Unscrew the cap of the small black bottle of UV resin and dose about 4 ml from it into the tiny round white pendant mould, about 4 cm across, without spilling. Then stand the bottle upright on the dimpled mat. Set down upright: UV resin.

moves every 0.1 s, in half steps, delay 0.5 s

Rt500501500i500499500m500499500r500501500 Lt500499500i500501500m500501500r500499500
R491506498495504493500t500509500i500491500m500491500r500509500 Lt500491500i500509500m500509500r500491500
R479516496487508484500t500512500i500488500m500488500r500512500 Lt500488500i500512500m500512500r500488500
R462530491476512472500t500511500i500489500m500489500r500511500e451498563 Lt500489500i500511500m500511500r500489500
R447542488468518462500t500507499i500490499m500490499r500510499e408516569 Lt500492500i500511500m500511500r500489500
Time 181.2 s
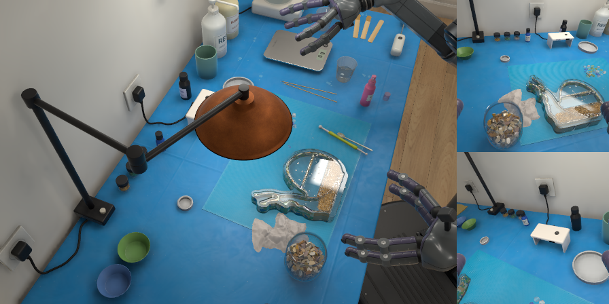C554 R542689489408533479487525596152t522413676i522587676m478587676r478413676e689725478 L569692349429535561563495577152t522588676i522412676m478412676r478588676e699731289

R436548488462522454500t500505500i500489500m500489500r500511500e390506583 Lt500495500i500511500m500511500r500489500
R431550489460526451500t500505500i500489500m500489500r500511500e389482596 Lt500495500i500511500m500511500r500489500
R430552487457532449500t500507500i500488500m500488500r500512500e385468590 Lt500494500i500511500m500511500r500489500
R430554485457540449500t500508500i500489500m500489500r500511500 Lt500493500i500511500m500511500r500489500
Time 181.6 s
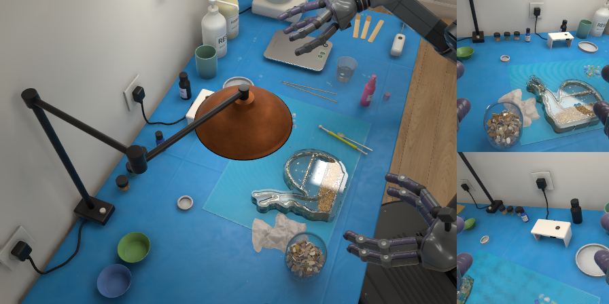C554 R539691488410539480494533594135t522423676i522577676m478577676r478423676e687723483 L569692349429535561563495577136t522577676i522423676m478423676r478577676e699731289

R429554483459546449500t500508500i500489500m500489500r500511500 Lt500492500i500511500m500511500r500489500
R429552483462550451500t500508500i500488500m500488500r500512500 Lt500492500i500510500m500510500r500490500
R430550487462554454500t500509500i500488500m500488500r500512500 Lt500491500i500505500m500505500r500495500
R433542493464556460500t500509500i500488500m500488500r500512500 Lt500491500i500503500m500503500r500497500
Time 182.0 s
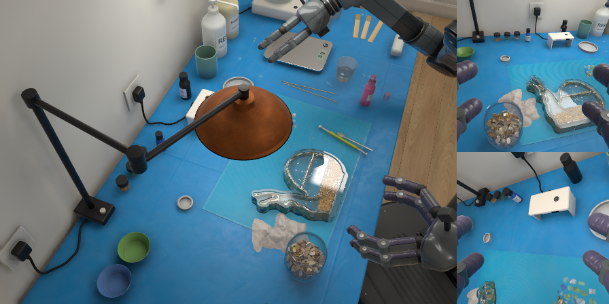C554 R525703485424562479525557578115t522430676i522564676m478564676r478436676e665724501 L568692349429535561563495577115t522569676i522436676m478436676r478564676e699731289

R435530501464560464500t500509500i500489500m500489500r500511500 Lt500501500i500502500m500502500r500498500
R437512511467566470500t500510500i500495500m500495500r500505500 Lt500493499i500517498m500517498r500483498
R438498518469570476500t500512500i500495500m500495500r500505500e430480496 Lt500496500i500501500m500501500r500499500
R442488524472572481500t500512500e437482492 Li500497500m500497500r500503500
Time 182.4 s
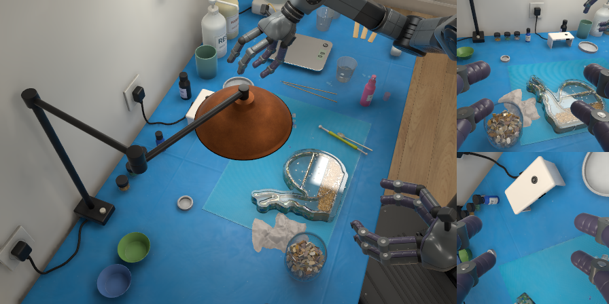C554 R510716482445581480570558542090t522441676i522550676m478550676r478450676e640716515 L568692349429535561563495577092t522559676i522448676m478448676r478552676e699731289

R442484526474572483500t500504499i500490498m500490498r500510498e442474493 Lt500499500
R440482528474572483500t500501500i500499500m500499500r500501500e442468493
R440482528476574484500t500502500e441468491
R440482528481576485500e441466489
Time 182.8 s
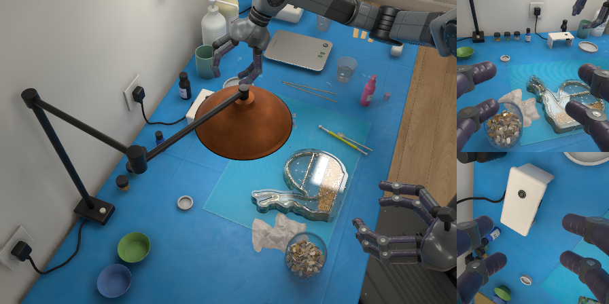C554 R496722484458589481591540488067t522453676i522539676m478539676r478461676e620708518 L568692349429535561563495577076t522552676i522457675m478457675r478543675e699731289

R444482525485574487500e446454494
R451484522490566490500
R457486519493556493500e458460492
R458488516495552495500e459460490
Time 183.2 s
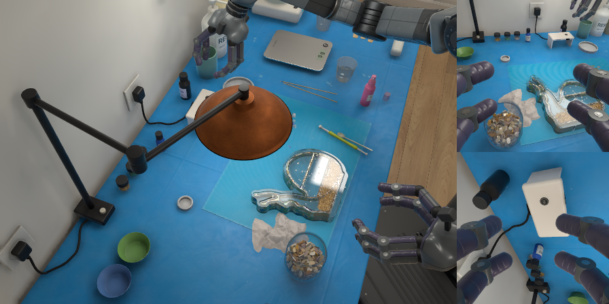C554 R483719490462591485573520435055t522460676i522534676m478534676r478466676e606702516 L569692349429535561563495577080t522550676i522451676m478451676r478549676e699730289

R461488518497552495500e455474476
R462488516496550493500e449494459
R460492514495550493500e446496452
R456502517495554493500e445490448
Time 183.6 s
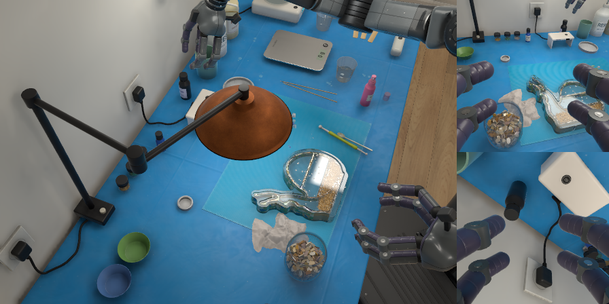C554 R472715496466594495531506405054t522463676i522536676m478536676r478464676e593693514 L568692349429535561563495577080t522550676i522451676m478451676r478549676e699731289

R456514517496554493500e447480449
R473540509499534496500e475490476
R490558502502512500500e503498505
R500556500
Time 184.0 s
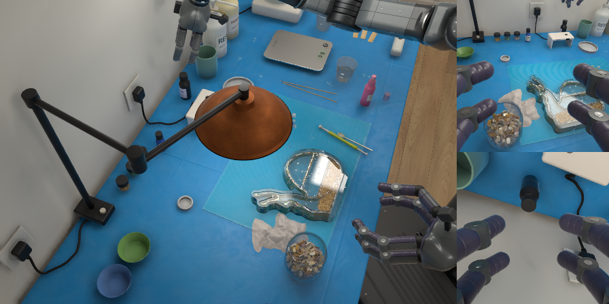C554 R463713501472596503492501400054t522463676i522536676m478536676r478464676e582687509 L569692349429535561563495577080t522550676i522451676m478451676r478549676e699731289

R500540502
R500522498
hold
hold
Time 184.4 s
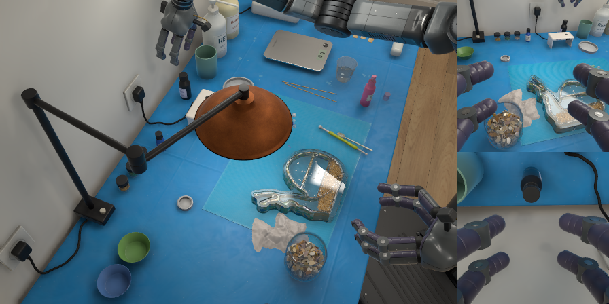C554 R456719504479597509461500408054t522463676i522536676m478536676r478464676e572684499 L568692349429535561563495577080t522550676i522451676m478451676r478549676e699731289

hold
hold
hold
R500516502t500505500i500495500m500495500r500505500
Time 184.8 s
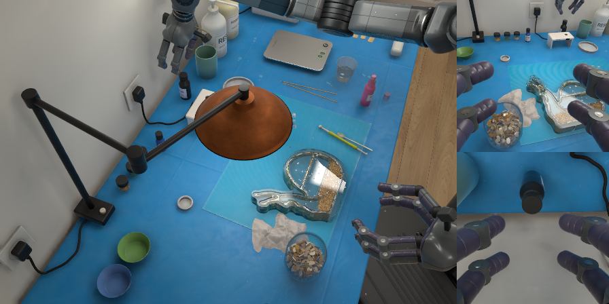C554 R456726504478597509461500408054t522463676i522536676m478536676r478464676e574686501 L568692349429535561563495577080t522550676i522451676m478451676r478549676e699731289

R499534504
R499544504t500503499i500495499m500495499r500505499
R498544502t500512497i500481495m500481495r500519495
R500538500t500501500i500499500m500499500r500501500
R500528500i500504501m500504501r500496501
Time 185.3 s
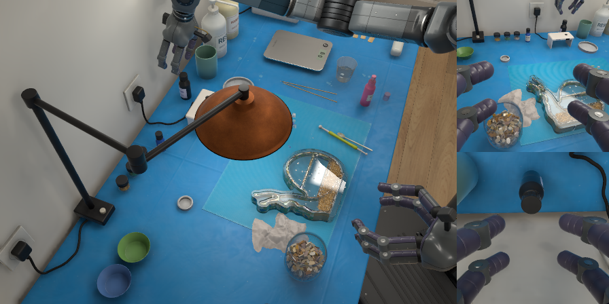C554 R456726504478597509461500408054t522463676i522536676m478536676r478464676e574686501 L568692349429535561563495577080t522550676i522451676m478451676r478549676e699731289

R502516500
hold
hold
hold
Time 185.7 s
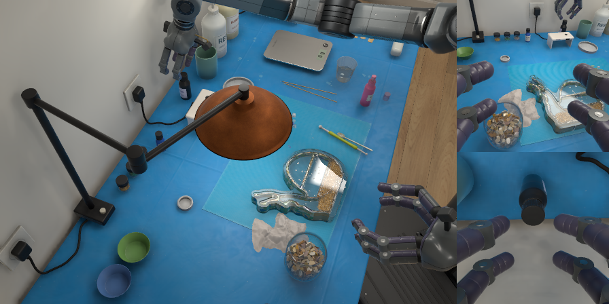C554 R456735505478597509461500408039t522470675i522528675m478528675r478472675e575688501 L568692349429535561563495577080t522550676i522451676m478451676r478549676e699731289

Rt500503500i500496500m500496500r500504500
Rt500504500
Rt500504500i500495500m500495500r500505500
Rt500504500i500496500m500496500r500504500
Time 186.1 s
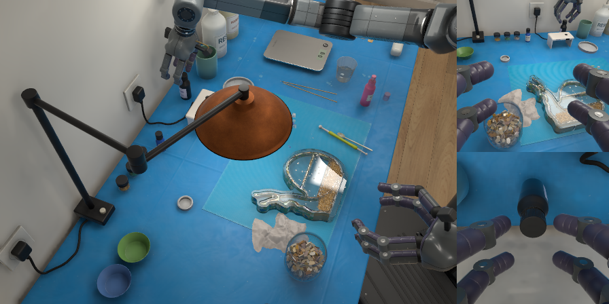C554 R456739505478597509461500408043t522469676i522531676m478531676r478469676e576689501 L568692349429535561563495577080t522550676i522451676m478451676r478549676e699731289

Rt500504500i500496500m500496500r500504500
Rt500504500i500496500m500496500r500504500
Rt500504500i500496500m500496500r500504500
Rt500504500i500496500m500496500r500504500
Rt500504500i500496500m500496500r500504500
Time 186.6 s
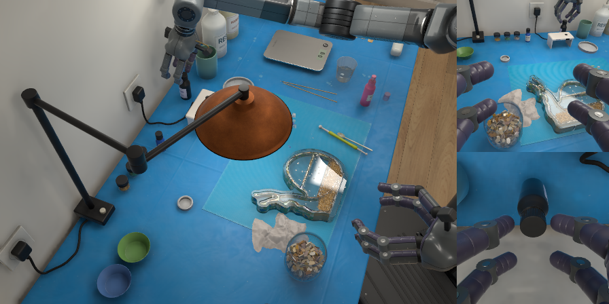C554 R456739505478597509461500408035t522473676i522527676m478527676r478473676e576689501 L569692349429535561563495577080t522550676i522451676m478451676r478549676e699731289

Rt500499500i500501500m500496500r500504500
Ri500501500m500496500r500504500
Rm500496500r500504500
Rm500496500r500504500
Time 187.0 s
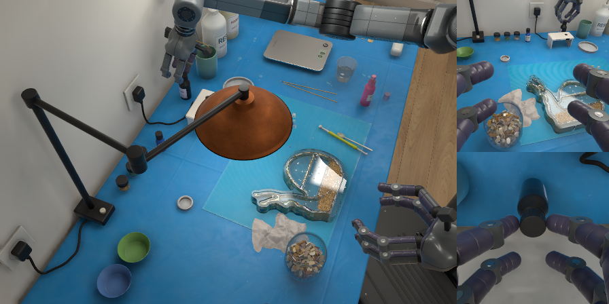C554 R456739505478597509461500408025t522478676i522523676m478522676r478478676e576689501 L569692349429535561563495577080t522550676i522451676m478451676r478549676e699731289

Rm500496500r500504500
Rm500496500r500504500
Rm500496500r500504500
Rm500495500r500505500
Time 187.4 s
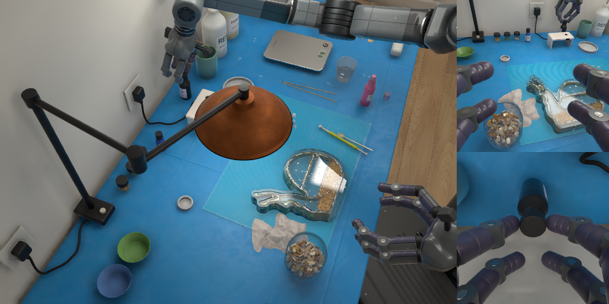C554 R456739504478597509461500408026t522478676i522523676m478518676r478482676e576689501 L569692349429535561563495577080t522550676i522451676m478451676r478549676e699731289

Rm500495500r500505500
Rm500495500r500505500
Rt500505499i500492498m500493497r500507497
Rt500518493i500474489m500477487r500523487
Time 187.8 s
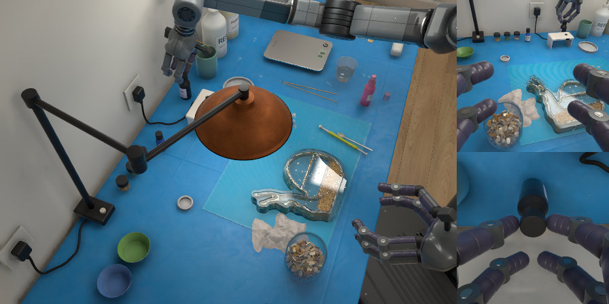C554 R456739504478597509461500408026t522478676i522523676m478513676r478487676e576689501 L569692349429535561563495577080t522550676i522451676m478451676r478549676e699731289

Rt500501500i500498499m500498499r500502499
Rt500512495i500482493m500482491r500518491
Rt500523489i500467484m500466480r500534480
Rt500531484i500456475m500457470r500543470
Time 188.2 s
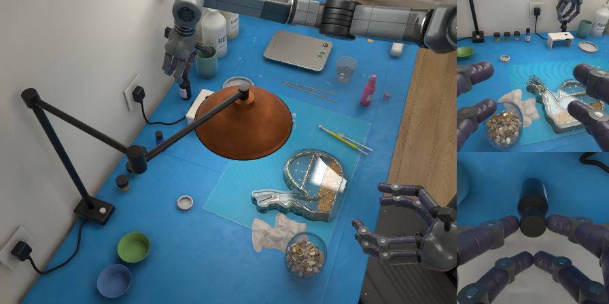C554 R456739504478597509461500408026t522478676i522523676m478509676r478491676e576689501 L569692349429535561563495577080t522550676i522451676m478451676r478549676e699731289

hold
Ri500458476
hold
hold
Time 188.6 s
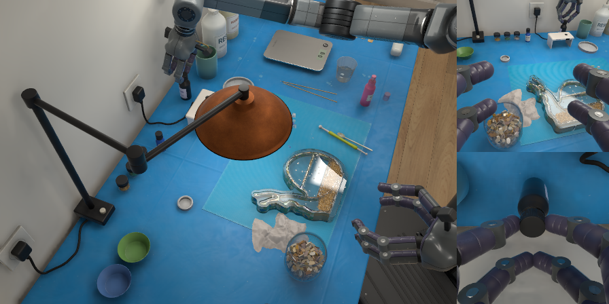C554 R456739504478597509461500408021t522480675i522520675m478507675r478493675e576689501 L569692349429535561563495577080t522550676i522451676m478451676r478549676e699731289

R500482500 L496496503500502500500t500497500i500504500m500504500r500496500
R500464500 L491494508498504500500t500489499i500515498m500515498r500485498
R500444500 L486490511496506503500t500495500i500507500m500507500r500493500
R500428500 L484488511496508503500t500501500i500497500m500497500r500503500
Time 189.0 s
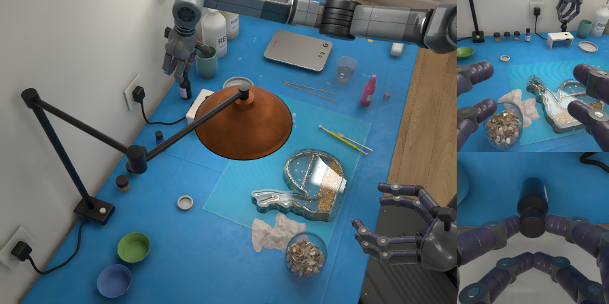C554 R456739505478597509461500408019t522481674i522519675m478506675r478494675e576689501 L568692349429535561563495577080t522550676i522451676m478451676r478549676e699731289

R502410500 L481486516498512502500
R505400497498498498500 L475482519496514503500
R522402487492494500500 L470480522495514503500
R538416476488488500500 L468478525495516503500t500501500
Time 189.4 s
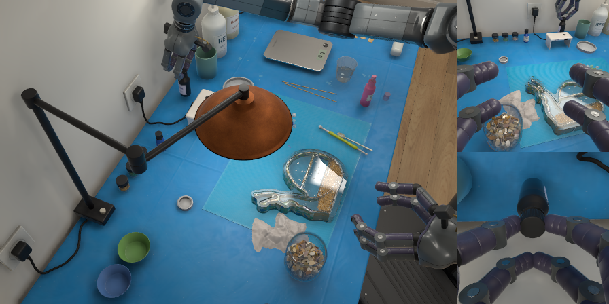C554 R456734505478597509461500408019t522481674i522519675m478506675r478494675e575688501 L567691351430535562565496576065t522543675i522459675m478459675r478541675e697730288

R555446469484482501500 L473480526495516505500
R564474463480478500500e554494555 L474484525495514505500
R564490461478478500500e554490555 L479490527496514503500
R556496466480480500500 L485496525496512503500
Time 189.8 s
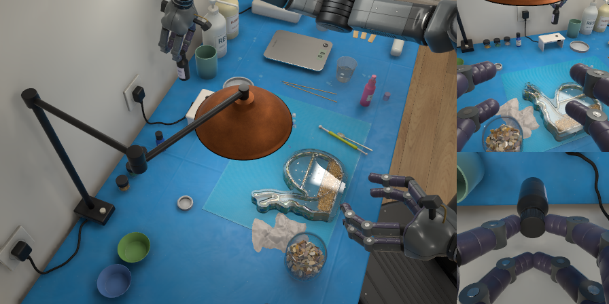C554 R457714504478597507462499407019t522481674i522519675m478506675r478494675e573682501 L562687355435536567572499570074t522546676i522453675m478453675r478547675e686730285

R551500467482482500500 L486500523497512505500
R549500468484482499500e535512522 L488502521497512505500
R551500467484482499500e529526513 L492506522496510503500
R553500467482482500500 L495510525496510503500
